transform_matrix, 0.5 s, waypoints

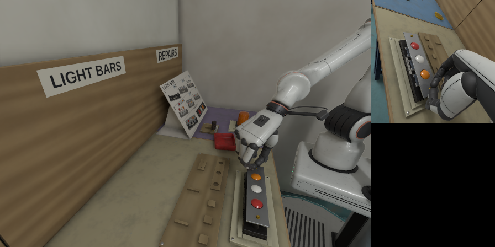R 309 337 67, -1 0 -100, 48 88 -1, 0, tips 24 55 155, 27 77 157, 9 62 98, -14 58 88, -30 57 79. Base. Camera 239 851 471, 50 -74 -45, -83 -56 0
matrix: -0.879 0.477 -0.012 0.309 0.477 0.879 -0.001 0.337 0.010 -0.006 -1.000 0.067; gripper: 0.000; thumb: 0.024 0.055 0.155; index: 0.027 0.077 0.157; middle: 0.009 0.062 0.098; ring: -0.014 0.058 0.088; little: -0.030 0.057 0.079
base: 0.000 0.000 0.000

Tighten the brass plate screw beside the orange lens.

matrix: -0.706 0.708 -0.007 0.307 0.708 0.706 0.002 0.336 0.006 -0.004 -1.000 0.067; thumb: 0.026 0.067 0.149; index: 0.029 0.065 0.150; middle: 0.009 0.062 0.096; ring: -0.014 0.059 0.085; little: -0.030 0.057 0.078
